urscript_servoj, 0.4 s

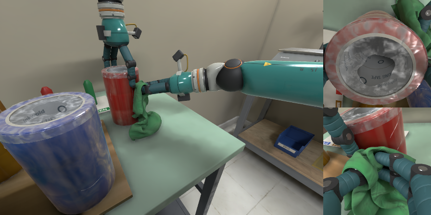R joints 55 37 -54 80 -58 25 -142, 565 37 118, 34 90 -26, 88 -40 -24, 0, tips 0 -10 144, 12 5 145, -12 5 145. L joints 100 32 -91 54 -75 80 -98, 591 105 147, 0 0 -100, -74 -67 -1, 98, tips 0 57 146, 12 -58 147, -12 -58 146. Torso joints 484. Base. Head -2 30. Camera 198 -3 265, 87 -3 -50, -3 -100 0
servoj([0.9527, 0.6458, -0.9378, 1.4008, -1.0162, 0.4337, -2.4797]) # right
rq_move(255) # right
set_thumb([0.000, -0.010, 0.144]) # right
set_index([0.012, 0.005, 0.145]) # right
set_middle([-0.012, 0.005, 0.145]) # right
servoj([1.7481, 0.5634, -1.5947, 0.9461, -1.3070, 1.3940, -1.7057]) # left
rq_move(57) # left
set_thumb([0.000, 0.057, 0.146]) # left
set_index([0.012, -0.058, 0.147]) # left
set_middle([-0.012, -0.058, 0.146]) # left
set_torso([0.484])
set_base([0.000, 0.000, 0.0000])
set_head([-0.0349, 0.5230])

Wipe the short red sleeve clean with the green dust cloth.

servoj([0.9923, 0.6766, -0.9513, 1.4357, -1.0313, 0.4226, -2.4101]) # right
set_thumb([0.000, 0.017, 0.128]) # right
set_index([0.012, -0.015, 0.134]) # right
set_middle([-0.012, -0.016, 0.134]) # right
servoj([1.7251, 0.5594, -1.5476, 0.9395, -1.3374, 1.4149, -2.3181]) # left
rq_move(88) # left
set_thumb([0.000, 0.021, 0.143]) # left
set_index([0.012, -0.027, 0.146]) # left
set_middle([-0.012, -0.027, 0.145]) # left
set_base([0.000, 0.000, 0.0001])
